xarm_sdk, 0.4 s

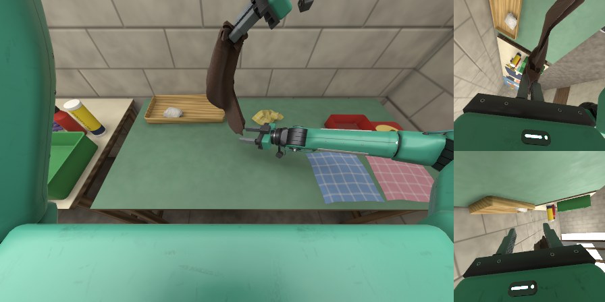R 574 -82 162, 41 84 -36, -90 43 -1, 59. L 571 -19 530, 11 70 -71, -94 -15 -30, 7. Base. Head 0 54. Camera 128 -3 662, 58 0 -81, 0 -100 0
right.set_servo_cartesian([573.9, -82.4, 161.9, -178.5, 69.1, -114.0])
right.set_gripper_position(456)
left.set_servo_cartesian([571.3, -19.4, 529.8, -157.4, 39.9, -65.9])
left.set_gripper_position(52)
base.move(0.0, 0.0, 0.0)
head.move(0.1, 54.3)

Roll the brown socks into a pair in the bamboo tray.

right.set_servo_cartesian([573.7, -82.5, 162.0, -178.4, 69.1, -114.0])
left.set_servo_cartesian([569.3, -18.5, 530.9, -155.1, 42.1, -61.9])
left.set_gripper_position(38)
base.move(0.0, 0.2, 0.0)
